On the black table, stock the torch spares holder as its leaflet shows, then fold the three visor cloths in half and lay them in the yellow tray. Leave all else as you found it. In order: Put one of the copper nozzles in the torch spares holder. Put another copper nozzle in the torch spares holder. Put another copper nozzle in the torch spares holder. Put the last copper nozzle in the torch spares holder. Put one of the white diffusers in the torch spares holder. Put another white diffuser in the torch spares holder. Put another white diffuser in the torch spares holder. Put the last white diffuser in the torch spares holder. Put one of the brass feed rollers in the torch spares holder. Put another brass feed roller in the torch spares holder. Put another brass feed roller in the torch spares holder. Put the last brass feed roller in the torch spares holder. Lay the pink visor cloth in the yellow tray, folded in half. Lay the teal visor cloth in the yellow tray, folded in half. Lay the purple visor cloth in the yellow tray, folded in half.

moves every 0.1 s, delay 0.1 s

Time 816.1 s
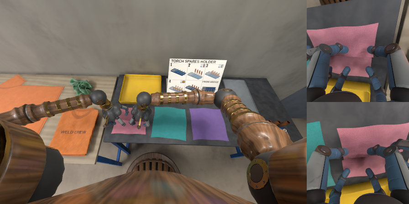C559 R476704333483599501438488577081t500450678i551499679m500550679r450499678e593629329 L440704333517599498424512437082t500551679i551500678m499449679r449500679e344606280

R497502499 L503501499500501500500
R499504499 L502504499500501500500
R500506499 L501506499
R501507499 L501507499
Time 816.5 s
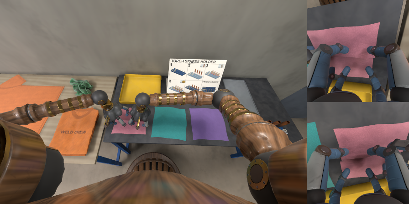C559 R475705333483599502439488578081t500450678i550500679m500550679r450499678e591630329 L441705333517598498423512438080t500550679i550500678m500450679r450500679e344607281

R501507499 L501507499
R501506499 L501506499
R501505499 L501504499
L501502499
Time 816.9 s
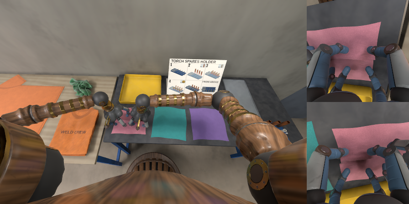C559 R475708333483599502439488578081t500450678i550500679m500550679r450499678e591631328 L441708333517598498423512438080t500550679i550500678m500450679r450500679e345608281

Ri499500500m500498499
Rt500504499i492500498m500491497r507500498
Rt500508498i486500496m500485496r513500497
R502500499t500516495i477500492m500477492r523500492 Lt500495500i496500500m500505500r504500500
Rt500524490i467500485m500467485r533500485 L500501499
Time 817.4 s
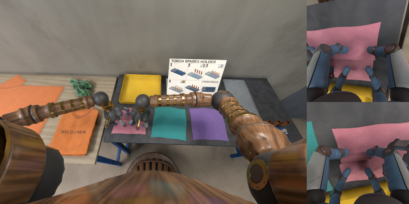C559 R475709333483599502439488578069t500454677i543500677m500542677r456500677e590632328 L441708333517599498423512438080t500549679i550500678m500450679r450500679e345608281

R503500499t500495503i507500504m500507504r493500504 L499501500i496500500m500505500r504500500
R503500499t500492506i512500508m500512508r488500508 L499501500t500495500i496500500m500505500r504500500
R503500499t500492507i512500510m500513510r488500510 L499501500t500495500i496500500m500505500r504501500
R503499499t500501502i501500503r499500503 L498501500i496500500m500505500r504501500
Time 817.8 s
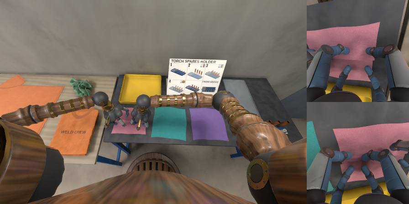C559 R476709333483599502439488578053t500460677i534500676m500533676r465500676e591632327 L440708334517599498423512438069t500545679i545500678m500456679r454499679e345608281

R503500499t500503501i496500501m500497501r503500501 L498501500t500495500i496500500m500505500r504501500
R503501500t500504500i495500500m500495500r505500500 L499501500t500495500i496500500m500505500r504500500
R503501500t500504500i494500500m500495500r505500500 L499501500i496500500m500505500r504500500
R504501500t500504500i494500500m500495500r506500500 L498501500t500495500i496500500m500505500r504500500
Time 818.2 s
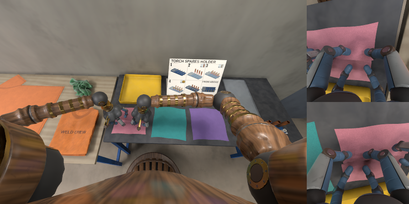C559 R477709333483599502439488578050t500464679i533500679m500533679r465500679e592632327 L439709334517599498423512438058t500539679i541500678m500462679r459500678e345608281

R503501499t500504501i494500500m500495500r506500500 L498501500t500495500i496500500m500505500r504500500
R503501499t500504501i494500500m500495500r506500500 L498501500t500496500i496500500m500506499r504501500
R503501499t500504501i494500500m500494500r506500500 Lt500496500i496500500m500506499r504501500
R503502500t500505500i494500500m500494500r506500500 L498501500t500496500i496500500m500505500r504501500
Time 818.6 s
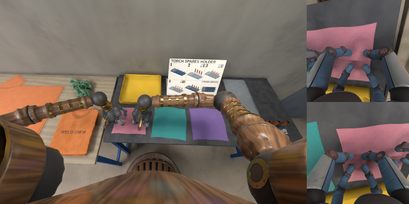C559 R478709332483599502439488578037t500470679i525500679m500527679r473500679e593632327 L438709334517599498423512438045t500533679i535500678m500469679r465499678e344608280

R503502500t500506500i494500500m500494500r506500500 L498502500t500496500i496500500m500504500r504501500
R504502501t500506499i494500499m500494499r506500499 L498502500t500496500i496500500m500504500r504500500
Rt500506499i493500499m500494499r506500499 L498502500t500496500i496500500m500505500r504501500
R503502500t500505500i494500500m500494500r506500500 Lt500496500i496500500r504501500
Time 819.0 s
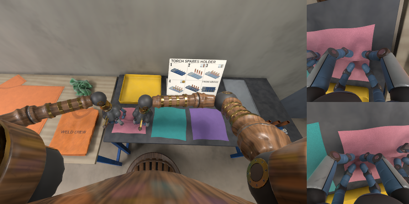C559 R479709332483599502439488578025t500475679i520500679m500520679r479500679e594632327 L437709334517599498423512438036t500529678i531500679m500473679r468499678e344607280

R503501499t500504500i495500500 L498502499t500496500i496500500m500505500r504501500
R503501500t500504500i494500500m500495500r505499500 L498502499t500496500i496500500m500505500r504501500
R503502500t500505500i494500499m500494499r506499499 L498502500t500496500i496500500m500505500r504502500
R503502500i494500499m500494499r506499499 L498502500t500497501i495500500m500505500r504502501
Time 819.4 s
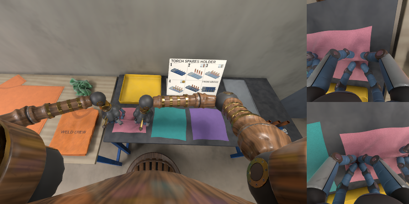C559 R479709332483599502439488578014t500481679i513500679m500515679r485501679e595632326 L436709334517599498423512438025t500523678i527500679m500479679r473498678e343607279

R503502500t500504500i493500500m500494499r506499499 L498502499t500497501i495500500m500505500r504502501
R504502500t500505500i493501501m500494499r506499499 L498502499t500497501i495500500m500505500r504503501
R504502500t500505500i491501500m500492500r507499499 L498502499t500496500i495500500m500506500r505503500
R504503500t500506499m500491500r504498499 L498502499t500496500i495500500m500506500r505504500
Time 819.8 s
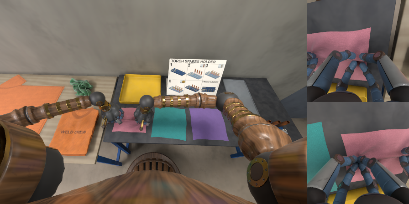C559 R480709332483599502439488578008t500485679i509499682m500512681r488502680e596632326 L436709335517599498423512438015t500519679i522500679m500484679r477496679e343607279

R504504500500500500500t500501499m500489498r502498498 L498503498t500496500i495500500m500506499r505504500
R505504500t500514492i477501488m500475485r521498488 L498503498t500496500i495500500m500507499r505504500
Rt500524485i461501474m500460471r536498475 Lt500496500i495500500m500508501r501505500
Rt500531478i450501461m499450458r545498464 Lt500496500i494500500m500508501
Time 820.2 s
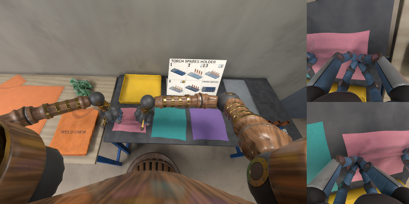C559 R481709332482598502439487578004t500487679i507499683m500511683r489503680e597632325 L435709335517598499423513438003t500512678i516500679m500490680r481495679e343606278

Rt500530479i451501462m500451460 Lt500496501i494500500m500508499
Rt500529479 L499503498t500496500i493500499m500504498
Rr543496465 Lt500495500i491500500
Lt500500499i490500500
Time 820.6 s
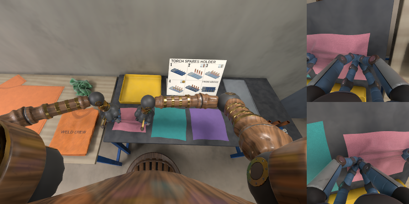C559 R481709332482598502439487578003t500488679i505500682m501511683r490504680e597632325 L435709335518598498423513438000t500509680i513500681m500492683r481500679e343606278

Lt500499499i489500498m501506497r501500499
Lt500488493i478501485m501524488r517500491
Lt500476485i464501471m501540475r530500481
Rm499451460 Lt500469478i454500458m501551462r538500472
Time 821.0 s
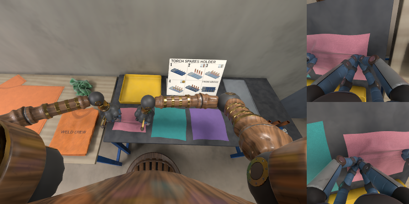C559 R481709332482598502439487578003t500488679i505500682m501511683r490504680e597632325 L435709334518598498423513438000t500509679i510500684m499491683r484500678e343606278

Li454501460m502549462r535502473
Lr533502474
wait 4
R503501499 L499501500
R503499499 L499498500
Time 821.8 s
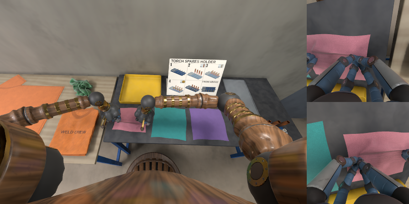C559 R481709332482598502439487578003t500488679i505500682m501511683r490504680e597632325 L435709334518598498423513438000t500506678i510498682m499493683r488499676e343606278

R503496499e499495504 L499496499
R502494499 L499494499
R502493499 L500493499
R501492499t500524484i459501471m499458468r537496472 L501492499t500477484i461502469m502542470r527501481e499493504
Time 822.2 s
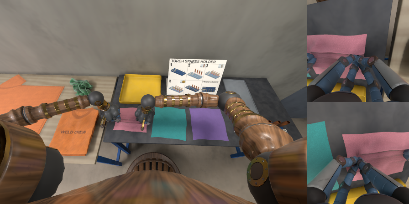C559 R482708332483598502439488578003t500488679i505499682m501511683r490504680e598631326 L434708334517598498423512438000t500506678i510498682m498493682r488499676e342605277

R501492499t500519489i468501480m499466477r529496481 L501492499i461502470m502541471r526501481
R501492498t500514492i475501486m499472483r523496486 L501492499t500475482i458502466m502545467r530501478
R501493498 L501492499t500472479i454502461m502549462r533501474
R501493499 L500492499m502547461
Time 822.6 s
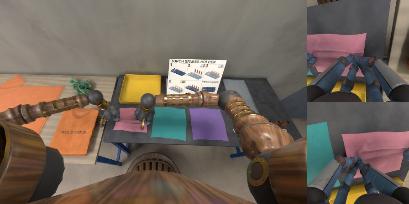C559 R482704332483598502439488578005t500487679i506499682m501512683r490503680e598630327 L434704334517598498423512438000t500506678i511498682m498493682r488499676e341602278

R500493500t500515491 L501494499m502542459
R500494500 L501495499t500475482i458502465m501539463r529501478
R501497499 Lt500481487i466503474m500532473r522502485
L501498499t500488492i475504482m500525482r513502491
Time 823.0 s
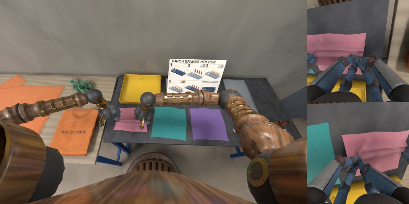C559 R482702332483599502439488578005t500487679i506499682m501512683r490503680e598629327 L434702334517598498423512438000t500504677i510497681m498491682r488498675e341602278

Lt500495496i484504490m500516489r505502497
Lt500501500i493504496m499507495r496502502
Lm500507495
Lt500500499i493503495r498501501
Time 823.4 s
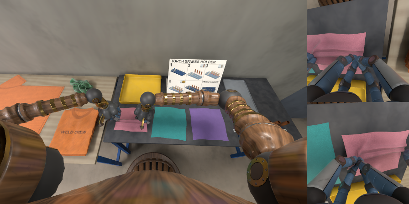C559 R482702332483599502439488578005t500487679i506499682m501512683r490503680e598629327 L434702334517598498423512438000t500507678i512498681m497490681r485499676e341601278

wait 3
Li492501496
Lt500503501i498501499m501501499r497499502
Lt500501501r499499502
hold
R501500499 Lr503500500
R501503499 Lr504500500
R501506499 Lr505500500
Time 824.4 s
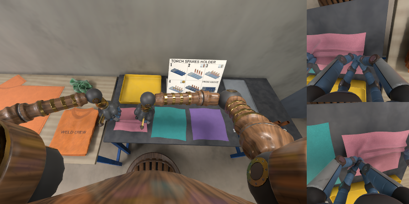C559 R482702332483599502439488578005t500487679i506499682m501512683r490503680e598629327 L434702334517598498423512438000t500509678i513498681m497491680r482500679e341601278

R501506499 Li499501498m501502499r505500499
R501505499 Lr506499499
Lr507499499
Li500501499m500500499
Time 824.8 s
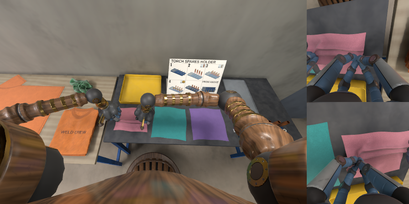C559 R482705332483599502439488578005t500487679i506499682m501512683r490503680e598630326 L434702334517598498423512438000t500509678i514499680m499490680r485500680e341601278

Lt500503499r508499498
Lt500501499i497501498m500504498r506499496
Lt500499498i495500497m499506497r507499495
Rt500514491i476501486m499473483r522497486 Li495500497
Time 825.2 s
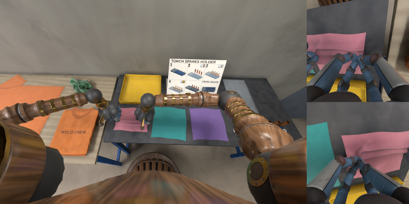C559 R482705332483599502439488578005t500487679i506499682m501512683r490503680e598630326 L434702334517598498423512438001t500511678i515500680m500490679r487500681e341601278

Rt500503495i491501494m499488490r508497492
Rt500488499i517501501m499512498r487497498 Lt500499499
Rt500480500i528501499m500515495r474497502
Rt500479501i529501499m500521498r474499501 Li496499498
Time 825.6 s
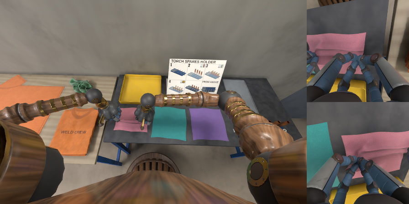C559 R482705332483599502439488578022t500477678i515500681m500518680r481500678e598630326 L434702334517598498423512438000t500510677i514500679m500491679r487500680e341601278

Rt500488501i520500498r484500501 Lm500504498
Rt500496500
Rm500504500r499500500
Lr506499497
